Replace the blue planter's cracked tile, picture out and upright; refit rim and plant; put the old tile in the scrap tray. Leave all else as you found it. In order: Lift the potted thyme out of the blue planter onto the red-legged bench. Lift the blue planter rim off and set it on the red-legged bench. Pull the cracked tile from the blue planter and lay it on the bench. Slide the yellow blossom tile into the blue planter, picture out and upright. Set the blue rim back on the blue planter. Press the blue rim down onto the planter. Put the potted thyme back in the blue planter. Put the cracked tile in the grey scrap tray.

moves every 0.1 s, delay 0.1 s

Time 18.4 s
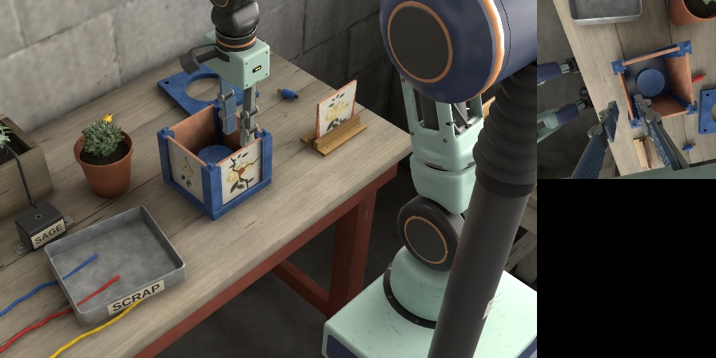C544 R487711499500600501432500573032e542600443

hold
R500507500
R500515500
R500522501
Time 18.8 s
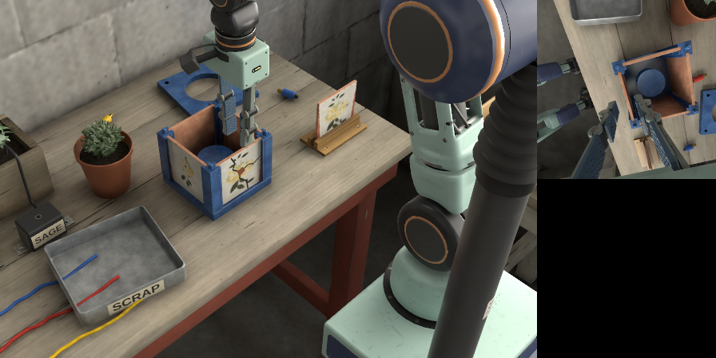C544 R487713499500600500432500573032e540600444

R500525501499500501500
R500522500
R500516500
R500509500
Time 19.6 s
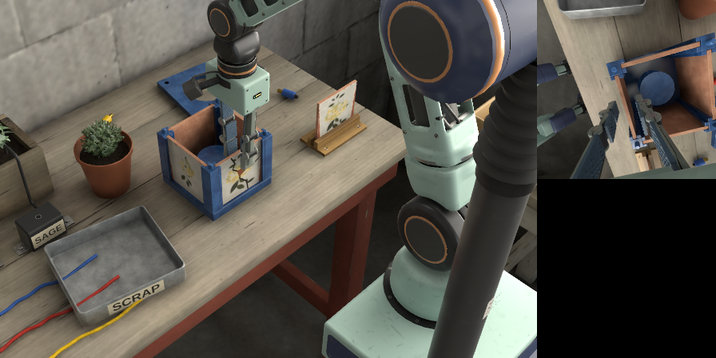C544 R487725499500600499432500573032e537602449

hold
hold
hold
hold
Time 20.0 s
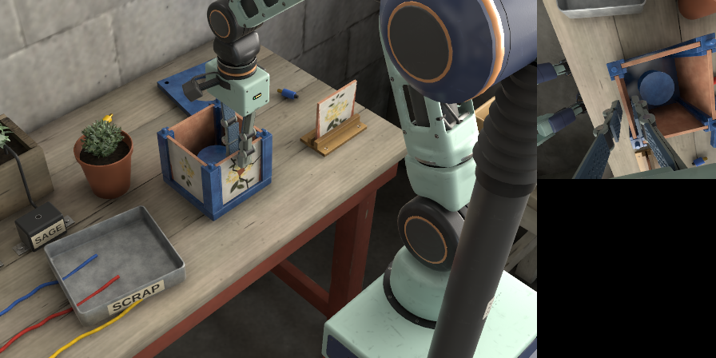C544 R487725499500600500432500573007e537602448

hold
hold
hold
hold
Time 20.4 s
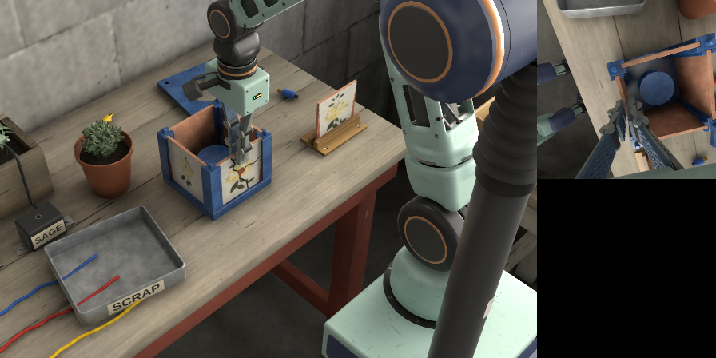C544 R487725499500600500432500573005e537602448

hold
R500490500
R500478500
R501464500
R501455500
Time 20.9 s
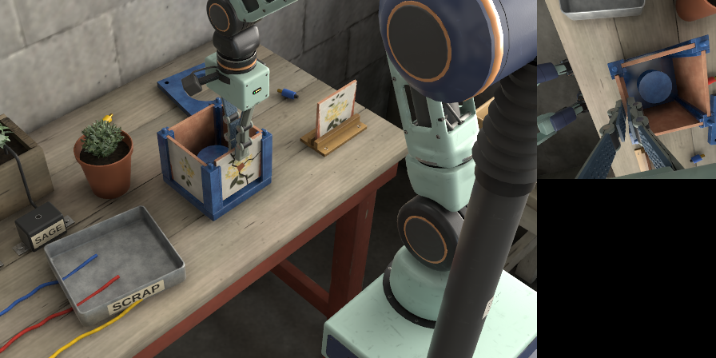C544 R487718499500600500432500573005e540600445

R500449500
R500447500
R501447503500500500500
R502451508502500502500
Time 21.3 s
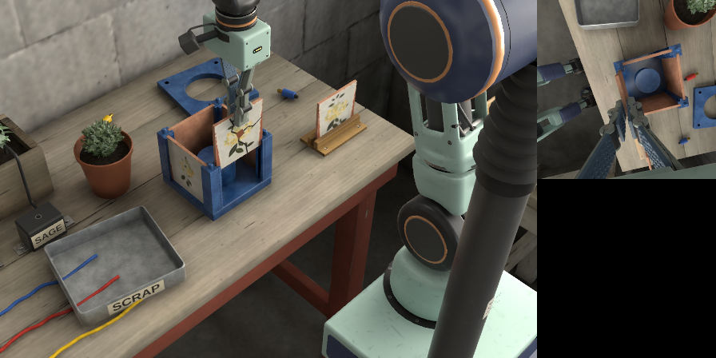C544 R487696499499600500432499573005e546598438

R505467523506500506500
R507484539510499510500
R509498548512499512500
R509505548513500512500
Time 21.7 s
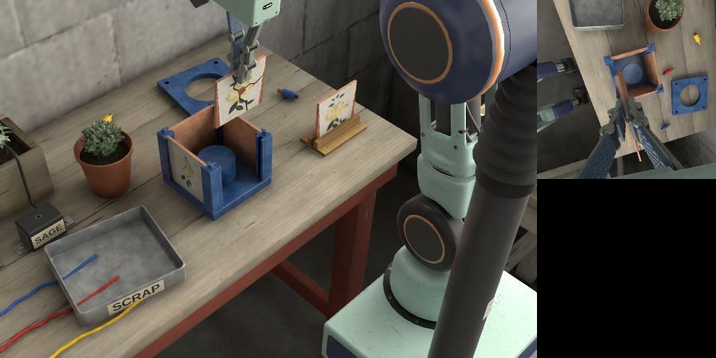C544 R489685511489599510432485572005e550597436

R509508547514500513500
R509511547514500513500
R509519546513500512500
R508527543512500511500
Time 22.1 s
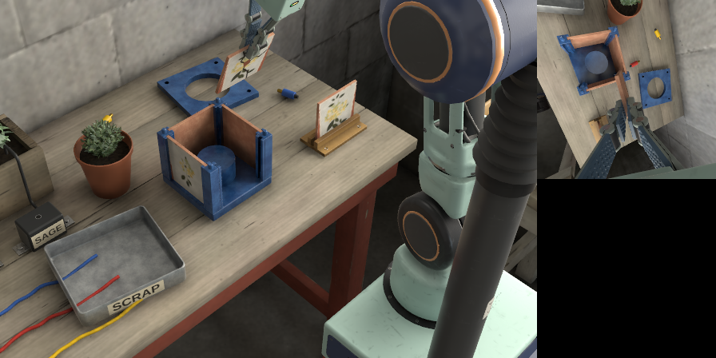C544 R494689532471591529438459566005e552597438

R507537535510501509500
R506545525508501506500
R504552514
R503554506502500501500
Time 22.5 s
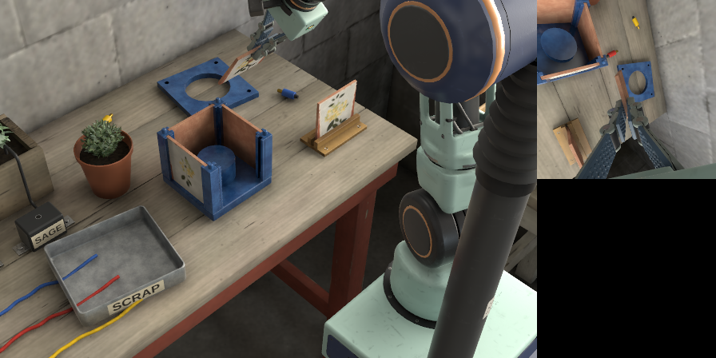C544 R496703544461583540443444561005e551599446

R501554501
R501550498e516517541
R500540498e521517536
R500528499e519515528
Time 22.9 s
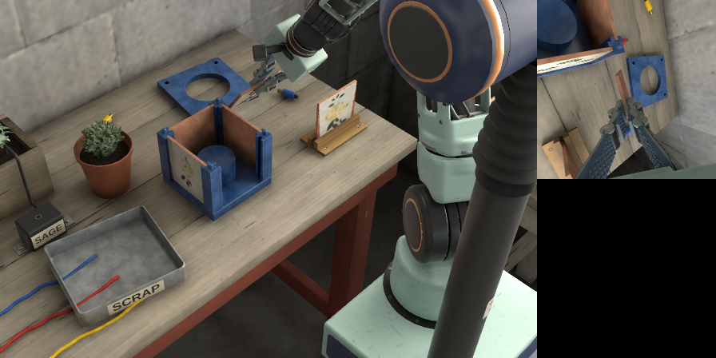C544 R497727546461582541444443560005e556607466

R499517499e512510518
R499509499500500500524
R500504499
hold
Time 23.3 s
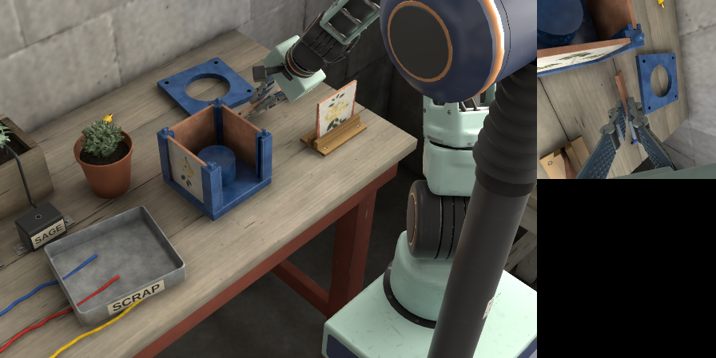C544 R497734546460582542444443560009e560610471

hold
hold
hold
R500501499
R503505497
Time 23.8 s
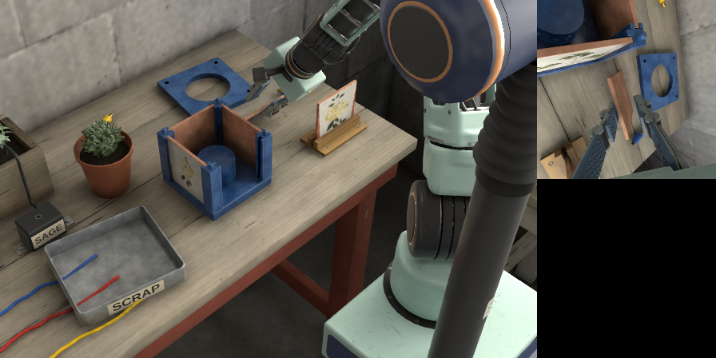C544 R497734546460582541444443560030e560610471

R506510494
R509514492
R510516490e515508510
R510516490e512507508
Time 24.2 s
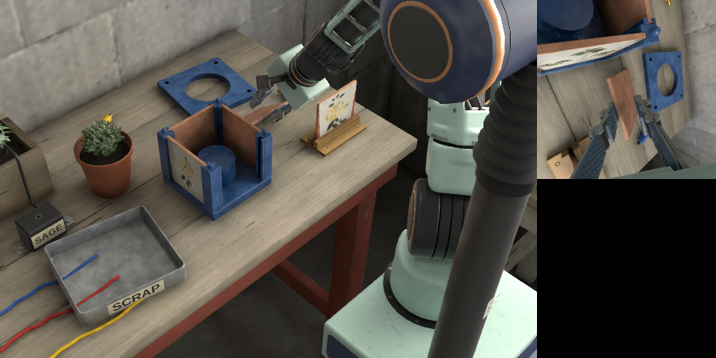C544 R500739543460582541444443560030e566613475

R508515490e510507508
R507513493e510507508
R506511494e508506507
R504506496e505504503
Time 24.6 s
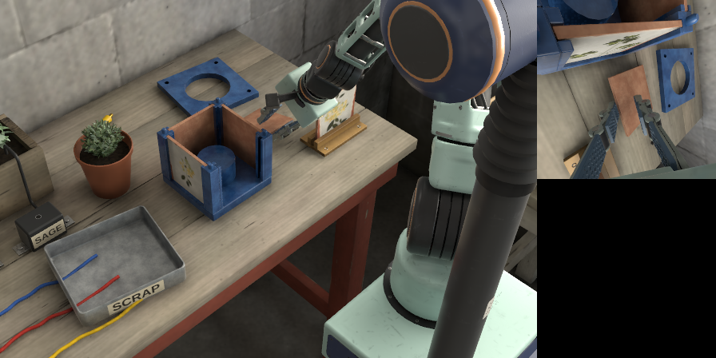C544 R503745539460582542444443560030e570616478

Re502501501
hold
hold
R504496496495500495500
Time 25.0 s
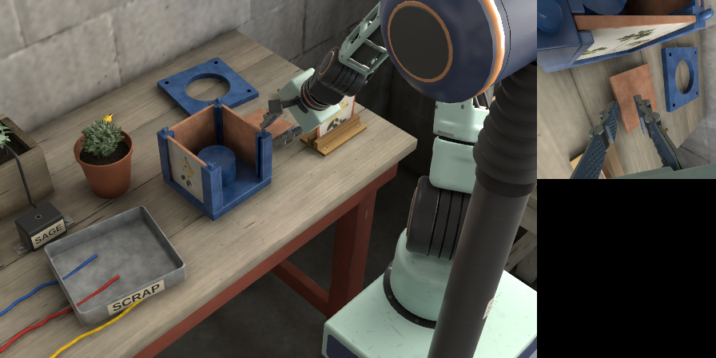C544 R504746538460582541444443560030e571616479

R507488493491500491500
R505470493492500491500
R505455495493500493500
R506443497494501495500
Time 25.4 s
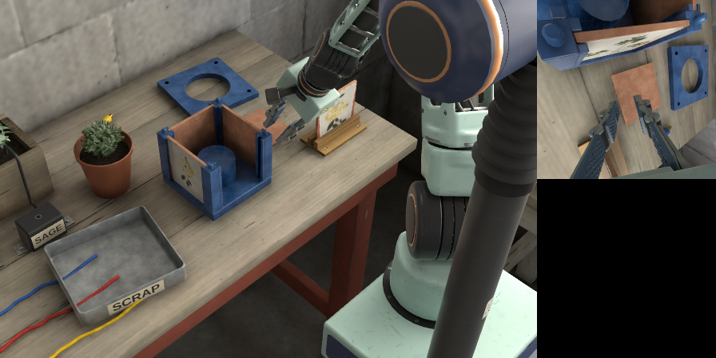C544 R506738536469589532438455565030e552605462

R508440500496501496503
R522451508493500492503
R540468516487500487503
R550487521484500484503
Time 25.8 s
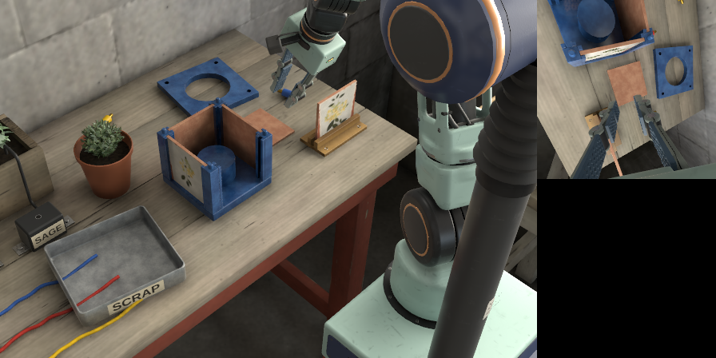C544 R513715537478595523435468569030e550601452

R551500520484501484503
R541506515487501487500
R527505510491500491500
R515503505
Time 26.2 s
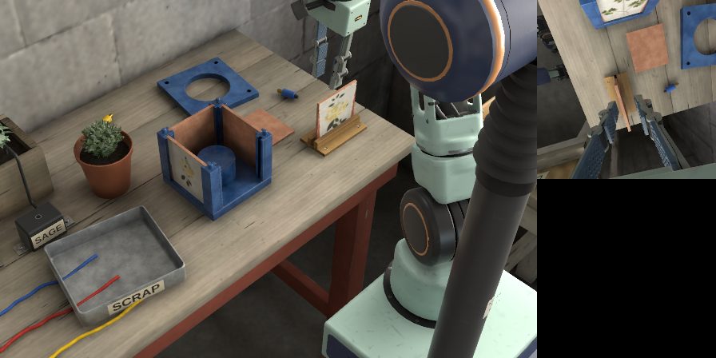C544 R531715544497600502432496573033e548607465

R505501502499500498500
hold
hold
R500509501
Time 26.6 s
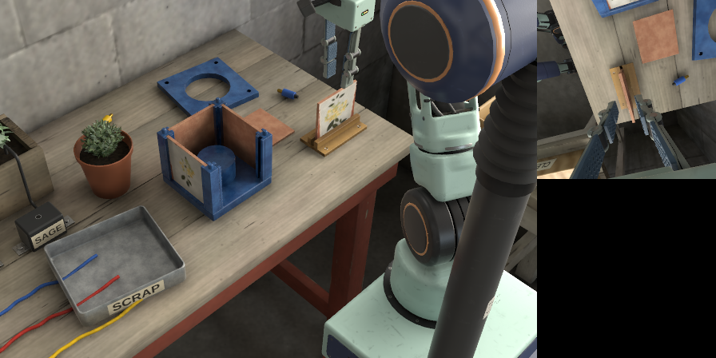C544 R534715545500600500432500573033e548608467

R501518501
R501527501
R501531501
R500528500
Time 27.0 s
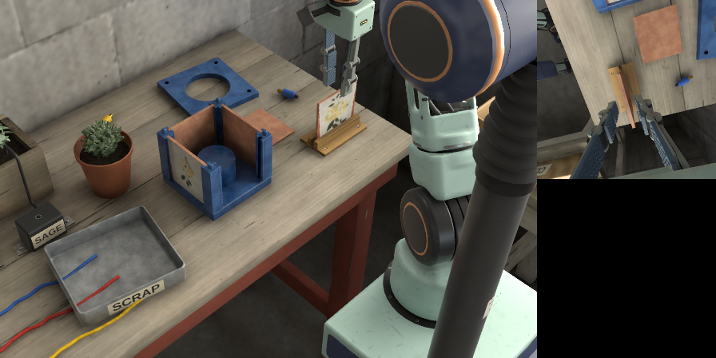C544 R534724546500600500432500573033e547611471

R500520501
R500513500
R500508500
R500503500
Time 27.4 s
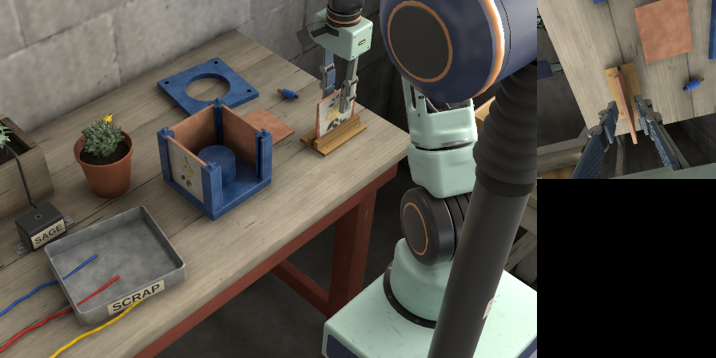C544 R534731546500600500432500573033e546613473

hold
hold
R500500500500500500467
hold
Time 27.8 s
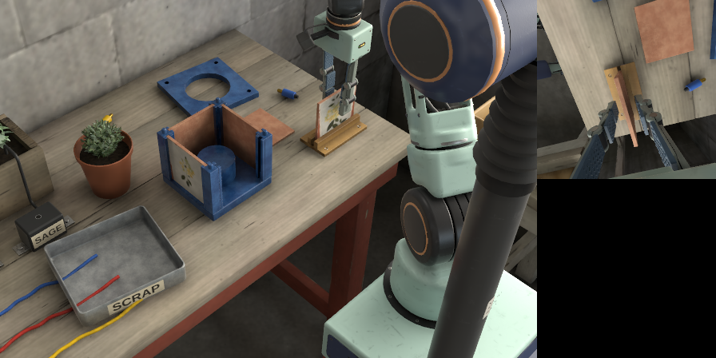C544 R534732546500600500432500573032e546613474

hold
hold
hold
hold
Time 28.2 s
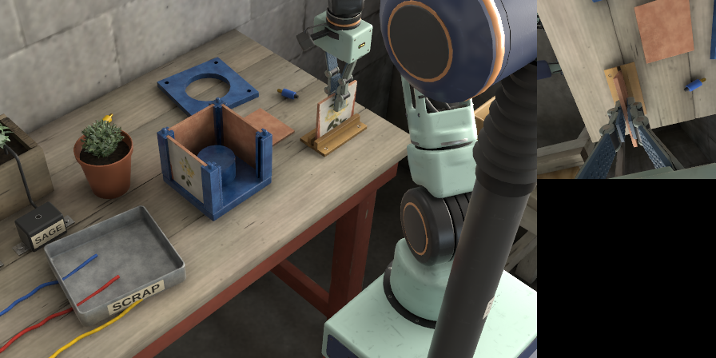C544 R534732546500600500432500573005e546613474

hold
hold
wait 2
R500490500
R500479500
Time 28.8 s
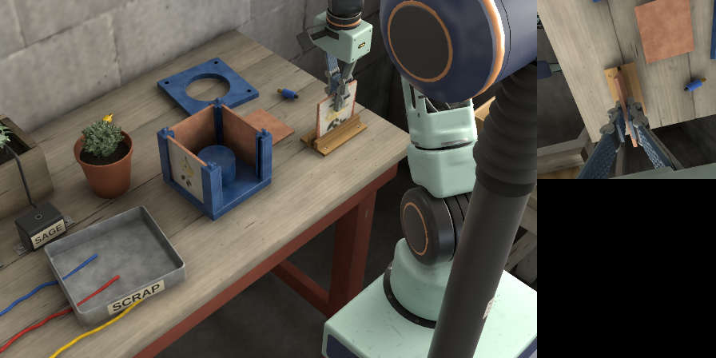C544 R534732546500600500432500573005e546612473

R500465500
R499455499
R497449497
R493450492500500501500
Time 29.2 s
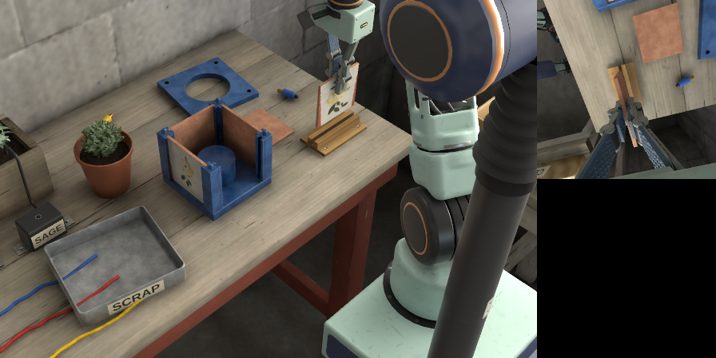C544 R534716545500600500432500573005e548607466

R485458482501500502500
R476467472502501503500
R469479465503501503500
R466489462502500504500
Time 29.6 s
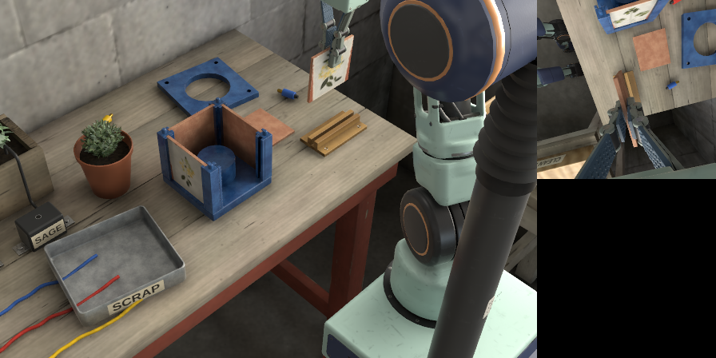C544 R526699537497600503432496573005e550601451

R465493461502500504500
R466494461502501504500
R465493460502501504500
R465493460502500504500
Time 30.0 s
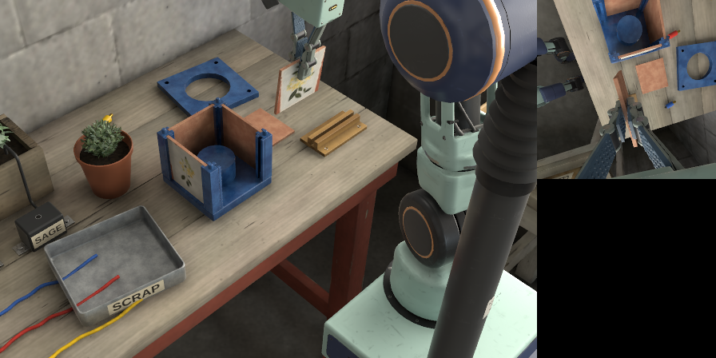C544 R513696522492599507433490574005e552597441

R466493461502500504500
R466495461502500504500
R468500464502500504500
R473507469502500504500
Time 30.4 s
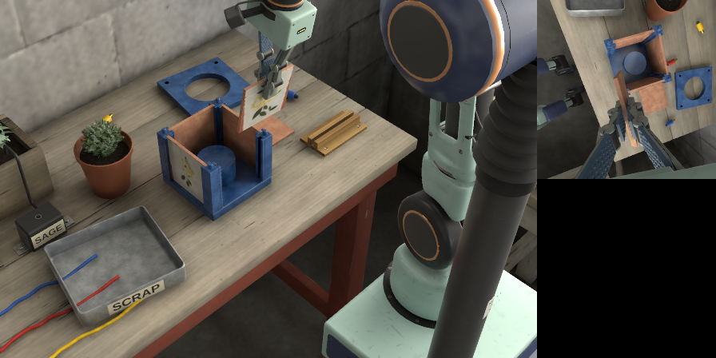C544 R496694503486598512434482573005e556595428

R483513481
R494516493
R499511499
hold
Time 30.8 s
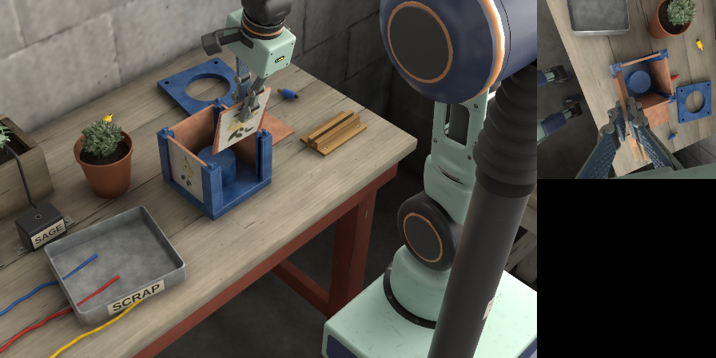C544 R490699496484598513435479573005e555595427

hold
hold
R500503503
R500507503499500499500
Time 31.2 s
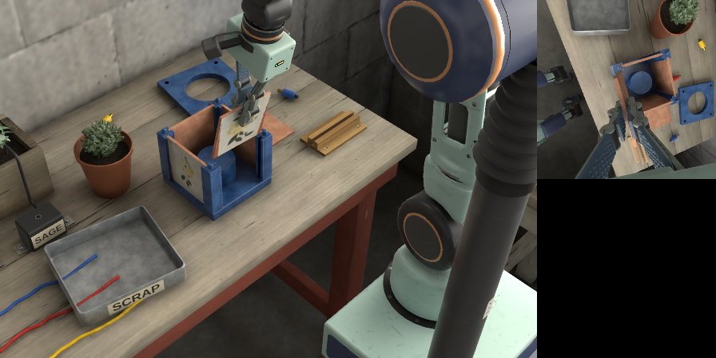C544 R490700496483598513435479573005e555595428

R500508503
R500506501
R500504500
R500503500
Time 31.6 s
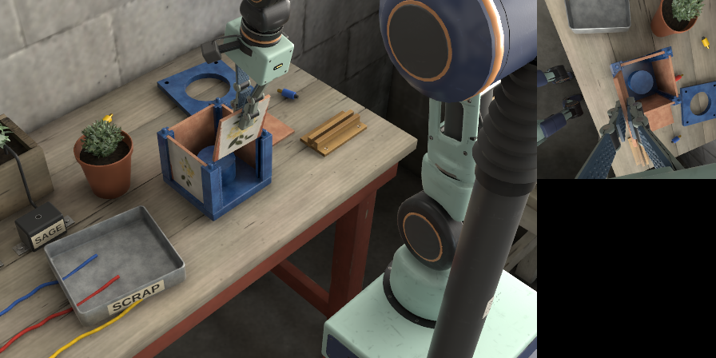C544 R490703497484598512435481573005e554596430

R501502500
R503502499
R504502500
R504502500
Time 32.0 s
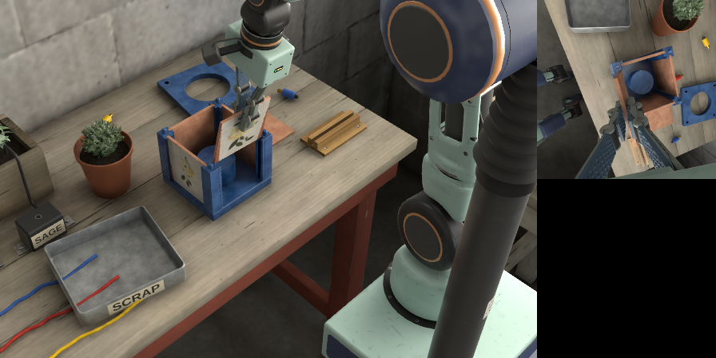C544 R490703497484598513435480573005e554595429

R501503501498500499500
R500503502498501496500
R499504502497500495500
R499504503496499496500
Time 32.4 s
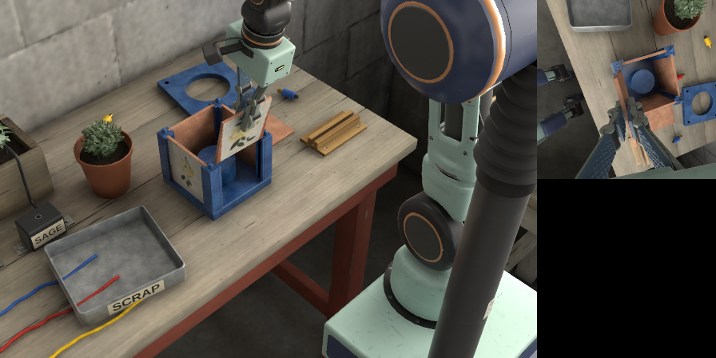C544 R490703497487599511434483573005e552596432

R498505504495499495500
R496506505494500493500
R495509506494500492500
R495508506494500493500
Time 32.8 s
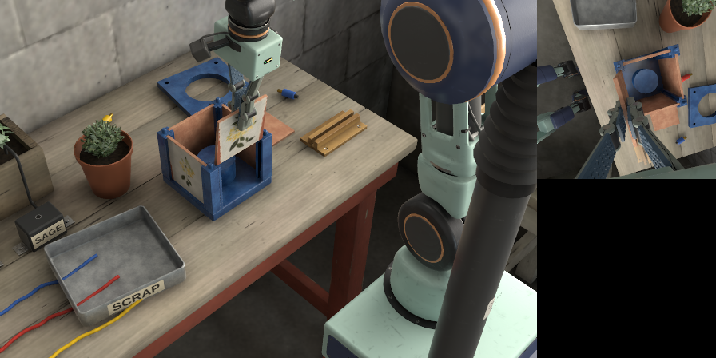C544 R488705498495600503432495573005e546598440

R497503504
R499501502
hold
hold
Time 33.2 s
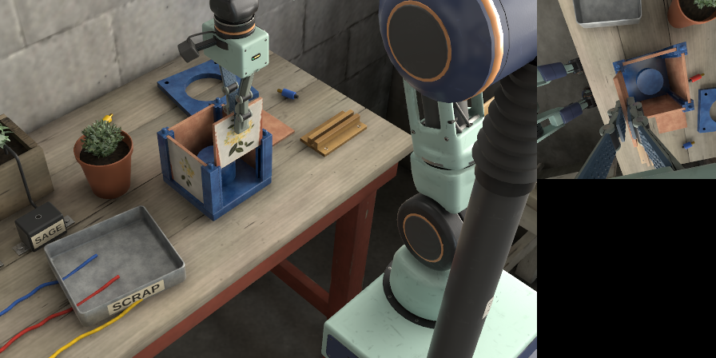C544 R487707499500600498432501573005e543599443

R500508501
R500517501
R500527501501500499500
R500532501
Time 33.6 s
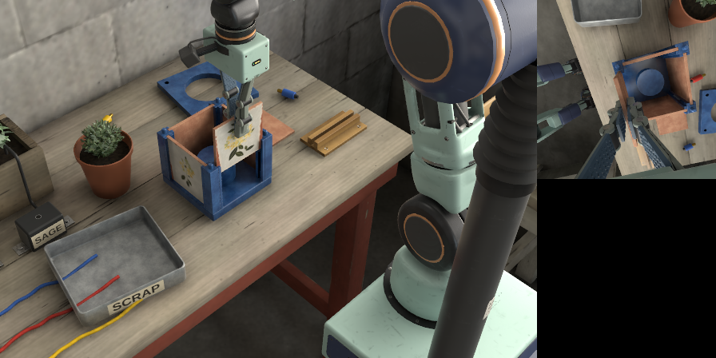C544 R487710499500600499432501573005e542600444

R500534501
R500531501501501500500
R500525501
R500517501
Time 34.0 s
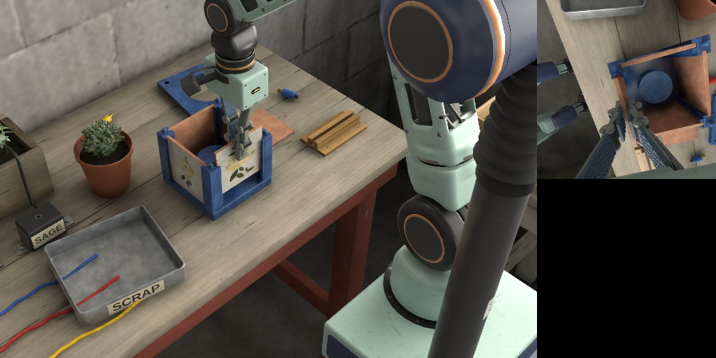C544 R487724499501600500432501573005e538602449

R500511501
R500508501500500499530
R500504501
hold
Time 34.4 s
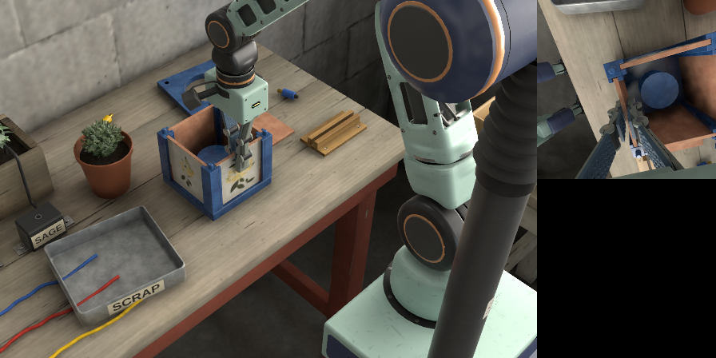C544 R487729499501600500432501573010e535604452

hold
hold
hold
hold
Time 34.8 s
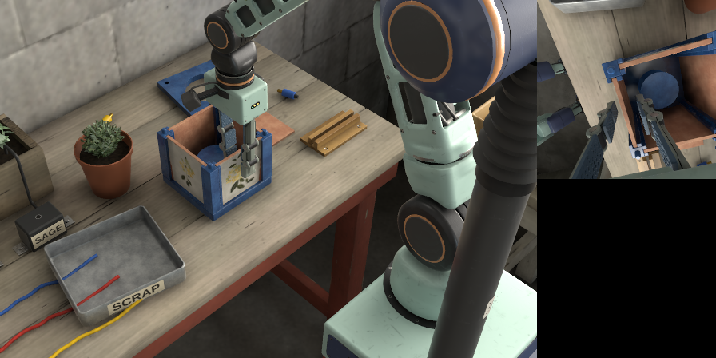C544 R487730499502600500432501573036e535604452

hold
R500491500
R500479500
R500465500
R500455502500500500520
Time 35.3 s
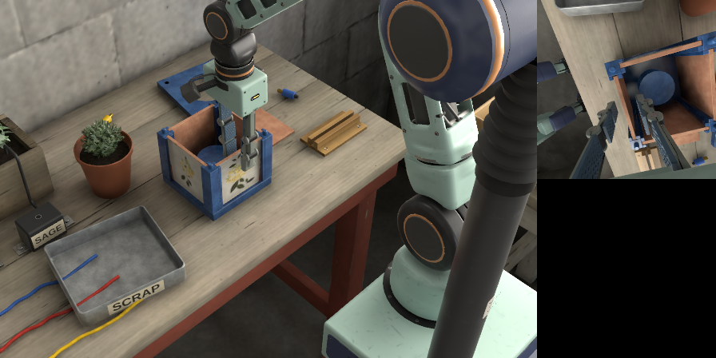C544 R487721499502600500432501574036e538602449

R498450512500501500500
R496456524
R494477541500502500500
R492499554500503500500
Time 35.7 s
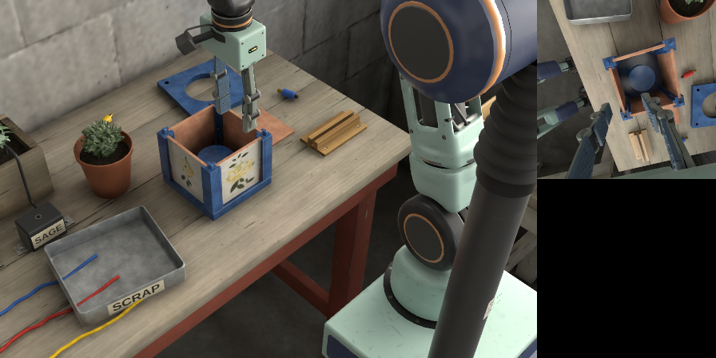C544 R485704509501600501433500575056e540601449

R491513561500504500500
R491517561500503501500
R491518559500503501500
R491519559501503501500
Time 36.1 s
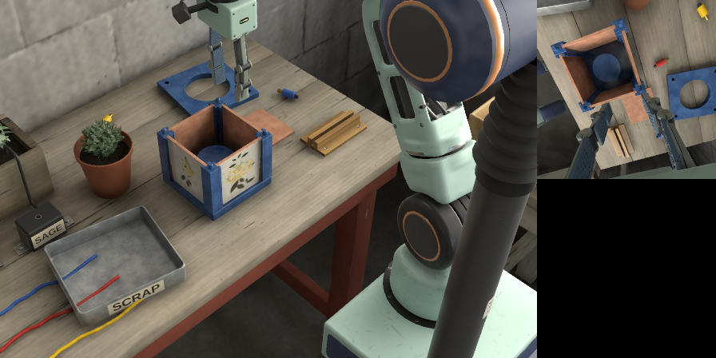C544 R482710535501600499437501578056e531613468

R491520559501503500500
R491521559501503500500
R491528554501503501500
R493536547501503501500
